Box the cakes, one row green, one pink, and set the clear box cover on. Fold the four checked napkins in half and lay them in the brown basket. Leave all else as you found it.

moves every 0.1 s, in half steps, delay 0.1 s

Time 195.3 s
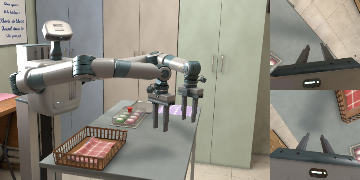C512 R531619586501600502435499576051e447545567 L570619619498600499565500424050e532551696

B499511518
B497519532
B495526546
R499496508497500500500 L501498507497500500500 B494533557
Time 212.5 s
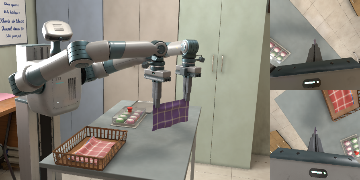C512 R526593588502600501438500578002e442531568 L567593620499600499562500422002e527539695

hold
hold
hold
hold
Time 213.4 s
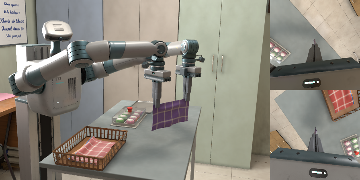C512 R526593588502600501438500578002e442531568 L567593620499600499562500422002e527539695

R486498491 L483498496
R482498486500496500500 L476498494500496500500
R476498482500494500500 L468498491500494500500
R470500478500492500500 L462498488500492500500
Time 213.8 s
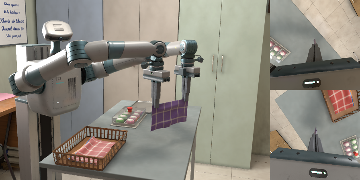C512 R525593587501600501437500577002e441530567 L564593619499600499564500423002e527538696

R465500472500490500500 L456498486500490500500
R461500468500490500500 L450498483500490500500
R457500463500488500500 L443498481500488500500
R454500460500486500500 L436498479500488500500
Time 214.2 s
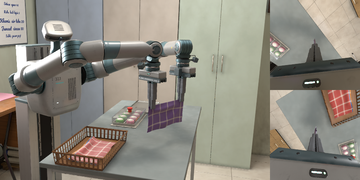C512 R520593582502600501433500574002e437530562 L558593617499600499567500426002e527537697

R450500459500486500500 L432500477500486500500
R446500457501484501500 L428500476500486500500
R445500456501484501500 L424500474499484501500
R443500451501484501500 L419498472499484501500
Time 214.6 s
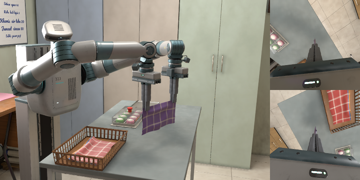C512 R512594576502600502427500568002e430530554 L548594613499600499573500431002e526536696

R442500450500482500500 L418500471499482501500
R439500450500482500500e447502456 L415500471501482501500
R439500450499482501500 L413500471501482501500e486484472
R438500451499482501500 L411500469500482500500e483482469
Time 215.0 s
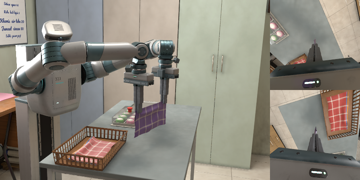C512 R504594568502600502421500561002e421530546 L535594609499600498579500439002e525534695

R439500450500482500500 L411500469500482500500e482480471
R439500450500480500500 L411500469500482500500
R439500450501480501500 L411500469499482501500
R441500451501482501500 L413500471499480501500
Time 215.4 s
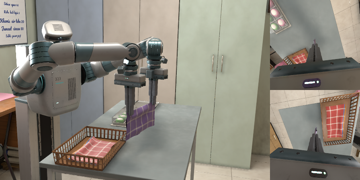C512 R494594560502600502415500553002e412530539 L521594604500600499585500447002e522530690

R442500453499482501500 L414500469499482501500
R445500456499482501500 L415500471500482500500
R446500457499482501500 L418500471500482500500
R447500459500484500500 L421500471500484500500
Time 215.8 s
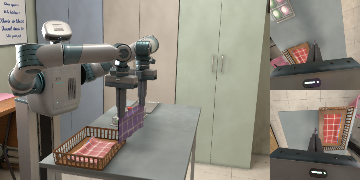C512 R485595552501600502410500544002e403532533 L508594598500600498590499456002e519528685

R450500462500484500500 L425500473500484500500
R453500465500486500500 L429500474501486501500
R458500468499486501500 L433500476500486500500
R461500471499488501500 L439500479499488501500e475488466
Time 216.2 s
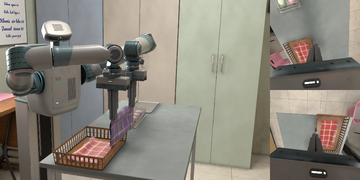C512 R478595546501600502407500536002e394534529 L496595594500600499593500464002e515525679

R466500474500488500500e470506487 L446500481499488501500
R469498477500490500500 L451500484499490501500
R474498483500492500500 L460498488500492500500
R480498486500494500500 L467498489500492500500
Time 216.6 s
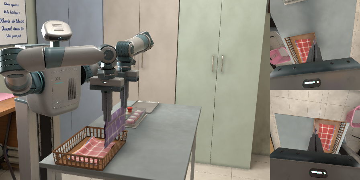C512 R472595541501600502405500530002e389535526 L488595590500600498595500470002e511523674

R484498491500494500500 L475498493
R489498494 L483498496
hold
L496498501
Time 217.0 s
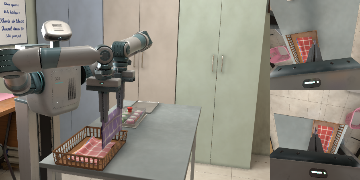C512 R470595539501600502404500527002e386535525 L484595589500600498596500472002e509522671

hold
hold
hold
hold
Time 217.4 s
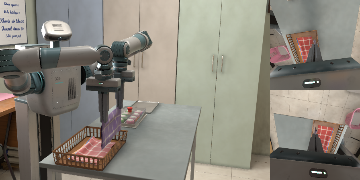C512 R470595539501600502404500527002e385536525 L483595588500600498596500472002e509522671

hold
R501496504 L501500504
hold
hold
R500502503 L500502503
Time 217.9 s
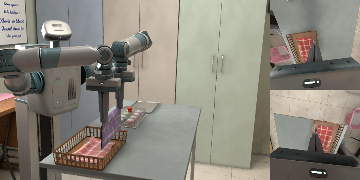C512 R470595539501600502404500527002e386536525 L484595588500600498596500472002e509522671

R500508503 L500508503
R500518503 L500516503
R500526503 L500526503
R500534503 L500534503
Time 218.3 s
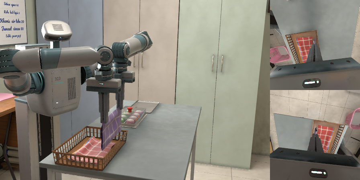C512 R470596539501600502404500527002e386536525 L484596589500600498596500473002e509523671

R501538501 L501540501
R501540501 L501542501
R500542503 L503542503
R500540503 L501538504
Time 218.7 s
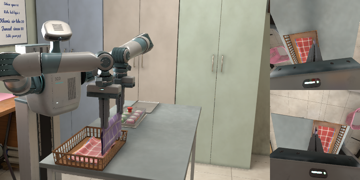C512 R470602539501600502404500527002e386539524 L484602588500600498596500472002e511526670

R500534503 L500534503
R500528503499500499500 L498528504
R496522504 L496524504499498499500
R494520505499500496500e495506497 L494520505497500497500
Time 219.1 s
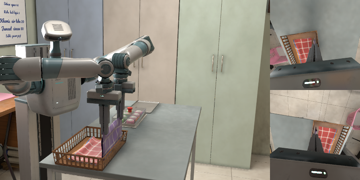C512 R470609539501600502404500527002e386542523 L484608588500600498596500473002e512529669

R491516505498500494500 L491516505498500494500
R488514505499500493500 L488516505498500494500
R487512506498500491500 L487514506499500493500
R483512507498500491500 L484514506498500491500
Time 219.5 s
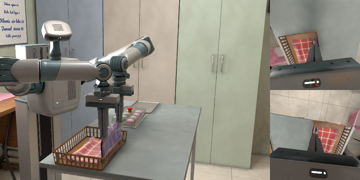C512 R469612539503600501404503527002e383543522 L483612589502600497596497473002e512529669

R478512509498500491500 L478512509496500490500
R471510510496500490500 L471510510496500490500
R465510512498500489500 L467508514495500488500
R464510513497500487500 L464508513497500487500
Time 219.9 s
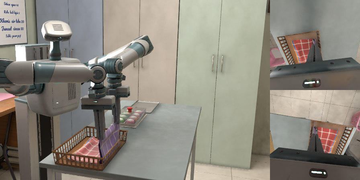C512 R466614540508600500404508527002e378544521 L480614590507600496596492473002e510528668

R461510513498500489500 L461510513497500487500e473478481
R464512513496500490500 L461514513498500489500e472480477
R464514513496500490500 L464516513498500489500
R464518513496500490500 L464518513496500490500
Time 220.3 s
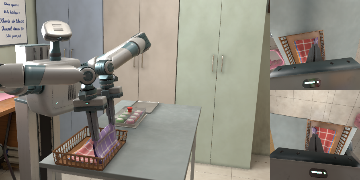C512 R460616542515599498405515527002e369547519 L474616591514599494595485473002e506524665

R464520513498498489500 L464520513496500490500
R465522512498500489500 L465522512496500490500
R465524512498500489500 L465524512496500490500
R465524512496500490500 L468526512496500490500
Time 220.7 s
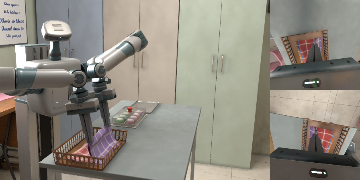C512 R455619543521598497406521527002e361550518 L469619593520598492594479473002e502522662

R468524512498500491500 L468526512498500491500
R470526511498500491500 L468526512498500491500
R470528511498500491500 L470528511498500491500
R470530511 L470530511498500491500
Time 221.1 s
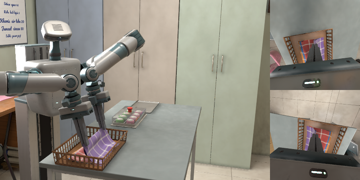C512 R450624545526596495407526526002e354554517 L464624594525596491593474474002e498521657

R470532511496500493500 L470532511498500491500
R470532511498500494500e466520501 L470534511
R472534511499500493500e460520500 L471534512498500494500
R474530510499500493500 L472532511498500494500
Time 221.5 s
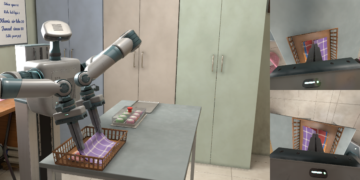C512 R445629546530595494408531526002e348558517 L459629596529595490592469474002e493522652

R477528510 L477528510
R481520509499500496500 L483522507499500496500
R487516506 L488514505
R493508504499500499500 L493508504
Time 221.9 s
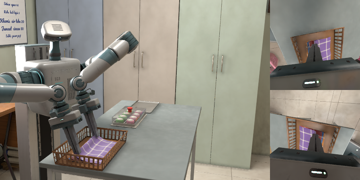C512 R441634547533594493409534526002e343560517 L455634597532594489591466474002e490523647

hold
hold
hold
R500498503500500500522 L500498503500500500522
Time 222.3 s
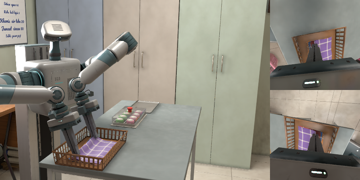C512 R440635547534594493410534526002e342561517 L454635597532594489590466474002e489524646

hold
hold
L500498503
hold
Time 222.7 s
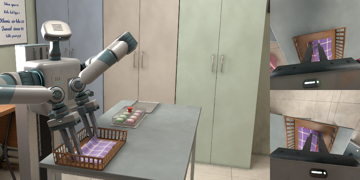C512 R440635547534594493410534526024e342561517 L454635597532594489590466474024e489524646

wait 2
R498494504 L498494504
R496490504500500503500 L497490503500500503500
R494482505500500506500 L493482504500500506500e506492510
R493476504502500509500 L493478504502500509500e510492515
R493470504502500511500 L493472504504500510500
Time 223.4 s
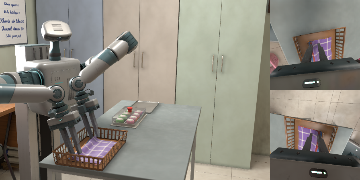C512 R440634548532594493409533526024e342561517 L454633597531595489591467474024e489523647

R494466502502500511500 L493468504503500513500
R497462503503500513500 L497464503503500513500
R503460503505500514504 L503462503503500516504
R507456502505500517500 L507458502505500517500
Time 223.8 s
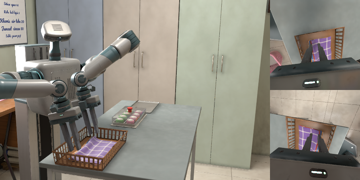C512 R439629548526596495407526526026e344558517 L453629597525597491593474474024e492522651

R511454501506500519504 L511454501506500519505
R514450498504500520500 L514450498505500517500
R514448498505500517510e546460504 L514448498505500517510
R514446495503500516500 L514446501503500516500
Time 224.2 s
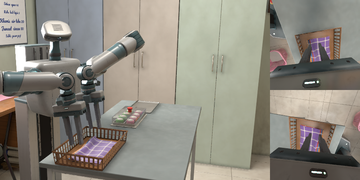C512 R441622547516599498405516527042e350553517 L455622597515599494595484473042e498522657

R512442492502500511519 L515444505503500513518
R511440485502500511500 L519442512504500510500
R510436478502500509522 L523438517502500509523
R509434471502500509500 L524434524502500509500
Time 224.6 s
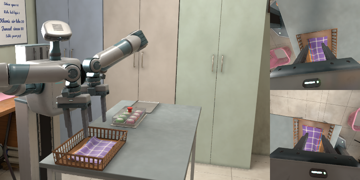C512 R443613545509600500404509527076e356547518 L457613597508600496596491473076e503521663

R509434468502500509522 L527434527502500509522
R509434465502500509500 L527436530502500509500
R506438465502500509516e521474508 L526440533502500509516
R505444466501500507500e518474508 L525444531e517486546
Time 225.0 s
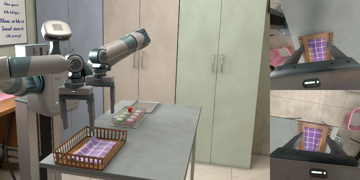C512 R444603540504600502404504527119e359543519 L461603601503600497596496473119e507519670

R505452469500500506507 L521452527501500504507e512486540
R503462476 L516462524501500504500
R501474483500500503500 L510472518
R501482492
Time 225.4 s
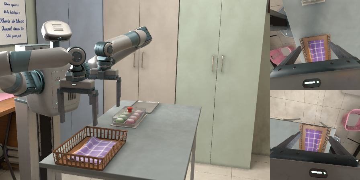C512 R445596535502600502404501527128e361540520 L465596605500600498596499473128e509517678

hold
L501496504
hold
R500498503
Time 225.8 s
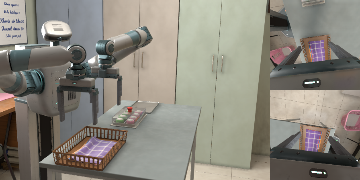C512 R445595534501600503404500527128e361539521 L465594606499600498596500473128e510516679

hold
hold
hold
hold
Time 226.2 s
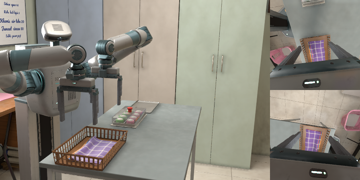C512 R445595534501600502404500527128e361539521 L465594606499600498596500473128e510516679

hold
hold
hold
hold
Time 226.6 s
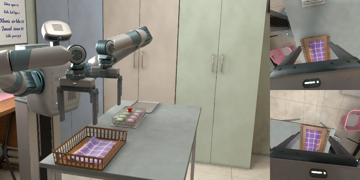C512 R445595534501600502404500527128e361539521 L465594606499600498596500473128e510516679

done
